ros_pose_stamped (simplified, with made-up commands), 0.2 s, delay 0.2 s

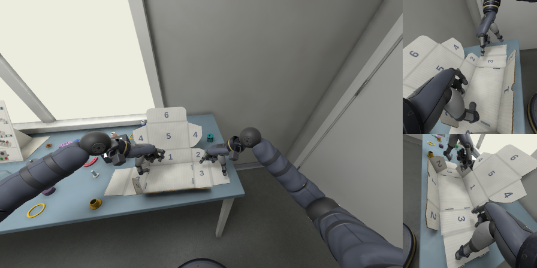R 485 -93 54, -15 13 -98, 61 80 2, 72, tips 15 -13 123, 15 106 124, 6 43 74, -10 40 66, -22 39 60. L 483 148 93, -11 -16 -98, -66 75 -5, 30, tips 16 -16 107, 16 -78 107, 6 -43 74, -10 -40 66, -22 -39 60. Base. Camera 135 -8 551, 76 -8 -65, -10 -99 0
right_pose: {position: {x: 0.4845, y: -0.0934, z: 0.0544}, orientation: {x: -0.317, y: -0.943, z: -0.040, w: 0.092}}
right_gripper: {position: 0.0722}
right_thumb: {thumb_x: 0.0151, thumb_y: -0.0126, thumb_z: 0.1228}
right_index: {index_x: 0.0154, index_y: 0.1058, index_z: 0.1237}
right_middle: {middle_x: 0.0064, middle_y: 0.0434, middle_z: 0.0744}
right_ring: {ring_x: -0.0097, ring_y: 0.0404, ring_z: 0.0657}
right_little: {little_x: -0.0216, little_y: 0.0393, little_z: 0.0595}
left_pose: {position: {x: 0.4827, y: 0.1484, z: 0.0933}, orientation: {x: 0.351, y: -0.931, z: 0.057, w: 0.078}}
left_gripper: {position: 0.0300}
left_thumb: {thumb_x: 0.0163, thumb_y: -0.0157, thumb_z: 0.1070}
left_index: {index_x: 0.0159, index_y: -0.0780, index_z: 0.1074}
left_middle: {middle_x: 0.0062, middle_y: -0.0435, middle_z: 0.0743}
left_ring: {ring_x: -0.0100, ring_y: -0.0401, ring_z: 0.0662}
left_little: {little_x: -0.0216, little_y: -0.0391, little_z: 0.0599}
base: {forward: 0.0000, left: 0.0000, turn_left: 0.000}

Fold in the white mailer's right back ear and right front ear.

right_pose: {position: {x: 0.4921, y: -0.1142, z: 0.0516}, orientation: {x: -0.432, y: -0.884, z: -0.082, w: 0.157}}
right_gripper: {position: 0.0721}
right_thumb: {thumb_x: 0.0149, thumb_y: -0.0127, thumb_z: 0.1232}
right_index: {index_x: 0.0156, index_y: 0.1060, index_z: 0.1235}
right_middle: {middle_x: 0.0063, middle_y: 0.0436, middle_z: 0.0742}
right_little: {little_x: -0.0214, little_y: 0.0394, little_z: 0.0595}
left_pose: {position: {x: 0.4819, y: 0.1433, z: 0.0854}, orientation: {x: 0.225, y: -0.973, z: 0.015, w: 0.046}}
left_gripper: {position: 0.0302}
left_thumb: {thumb_x: 0.0162, thumb_y: -0.0153, thumb_z: 0.1074}
left_index: {index_x: 0.0159, index_y: -0.0781, index_z: 0.1072}
left_middle: {middle_x: 0.0055, middle_y: -0.0435, middle_z: 0.0745}
left_ring: {ring_x: -0.0103, ring_y: -0.0402, ring_z: 0.0664}
left_little: {little_x: -0.0212, little_y: -0.0392, little_z: 0.0598}
